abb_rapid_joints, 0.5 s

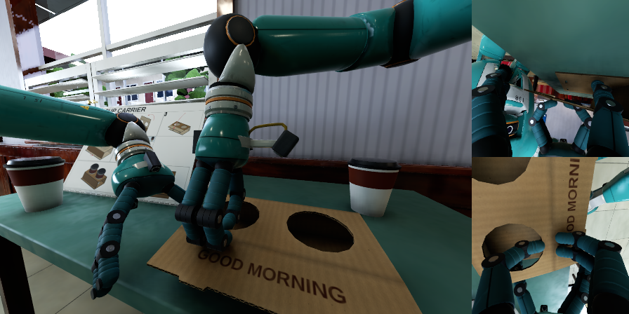R joints 122 56 -86 126 101 -72 -53, 354 -46 43, -15 9 -98, -82 54 18, 14, tips 0 -17 130, 12 15 131, -12 15 131. L joints 102 52 -78 94 -46 75 7, 385 15 26, -64 -44 -63, 64 -76 -13, 126, tips 0 75 146, 12 -74 147, -12 -74 147. Torso joints 327. Base. Camera 178 -22 168, 96 -23 -14, -23 -97 0
T_ROB_R: MoveAbsJ [121.6,55.7,-86.4,125.8,100.8,-72.0,-52.5], vmax, fine, tool0;
T_ROB_R: g_MoveTo 14.5;
T_ROB_R: Set_thumb [0.0,-16.5,130.3];
T_ROB_R: Set_index [11.5,14.9,130.9];
T_ROB_R: Set_middle [-11.5,15.2,130.9];
T_ROB_L: MoveAbsJ [101.9,52.1,-77.8,94.1,-46.5,75.4,7.2], vmax, fine, tool0;
T_ROB_L: g_MoveTo 126.1;
T_ROB_L: Set_thumb [0.0,75.4,145.5];
T_ROB_L: Set_index [11.5,-74.0,146.6];
T_ROB_L: Set_middle [-11.5,-74.0,146.6];
Set_torso [327.2];
Set_base [0.0,0.0,0.0];

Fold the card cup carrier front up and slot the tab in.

T_ROB_R: MoveAbsJ [130.8,45.4,-93.0,132.0,86.7,-80.8,-32.0], vmax, fine, tool0;
T_ROB_R: g_MoveTo 0.0;
T_ROB_R: Set_thumb [0.0,-11.8,126.8];
T_ROB_R: Set_index [11.5,14.6,131.3];
T_ROB_R: Set_middle [-11.5,14.0,130.3];
T_ROB_L: MoveAbsJ [102.2,50.8,-79.0,92.5,-46.5,76.8,8.7], vmax, fine, tool0;
T_ROB_L: Set_thumb [0.0,73.0,146.5];
Set_base [0.0,0.2,0.0];
